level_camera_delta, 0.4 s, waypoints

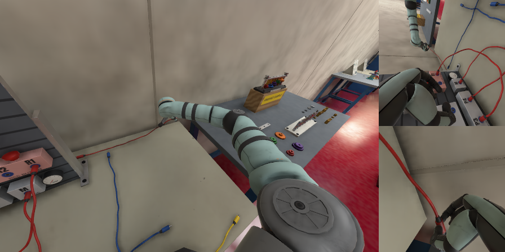R -37 445 605, 49 82 30, -52 0 85, 4, tips 15 27 90, 15 48 92, 6 38 55. L -484 298 -13, -42 82 39, -68 0 -73, 13, tips 14 -22 90, 14 -58 92, 6 -37 62. Base. Head -38 31. Camera 532, 7 63 77, 99 -11 0

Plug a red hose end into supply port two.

R562472525500497500496t500503499i500496498m500500500 L500500500499501500501t500499500i500501500m500500500 B500500500
